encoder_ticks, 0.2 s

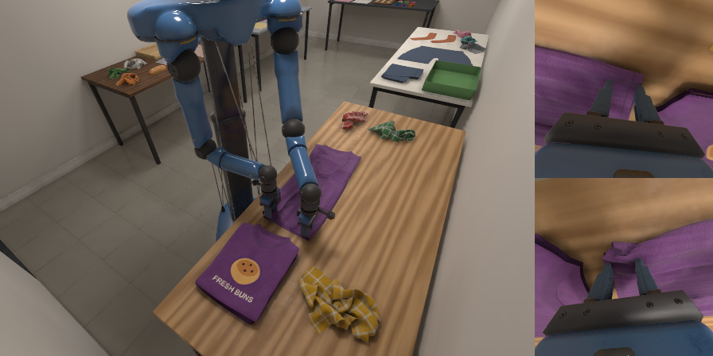R joints -27 -4 98 0 -91 1, 384 -62 837, 5 2 -100, -43 90 0, 40. L joints -24 28 54 0 -82 -131, 549 11 835, 0 0 -100, 43 -90 0, 39. Torso joints 777. Base. Camera 1069 -474 1798, -63 37 -68, 53 85 -4
1741,1998,3164,2044,1016,2062,40,1779,2367,2664,2047,1111,559,39,777,0,0,2048

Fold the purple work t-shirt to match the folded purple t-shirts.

1737,2008,3138,2041,1023,2066,40,1779,2369,2646,2047,1129,560,39,777,0,0,2048
